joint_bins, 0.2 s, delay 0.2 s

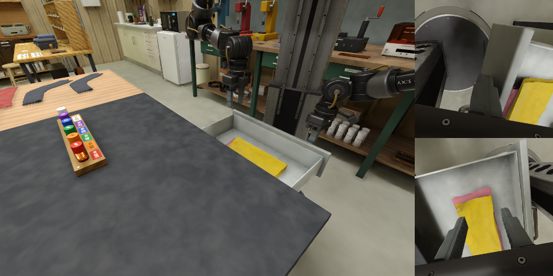R joints -18 34 -61 126 11 -88 -19, 118 -175 863, 0 0 -100, -96 27 0, 50. L joints 12 25 -123 98 42 -69 -26, 80 133 751, 20 -5 -98, 94 -26 20, 0. Torso joints 945. Base. Camera 768 151 1189, -66 -48 -57, -57 82 -2

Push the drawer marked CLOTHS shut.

126 127 131 128 130 128 124 116 134 125 138 121 121 133 128 0 128 128 128 128
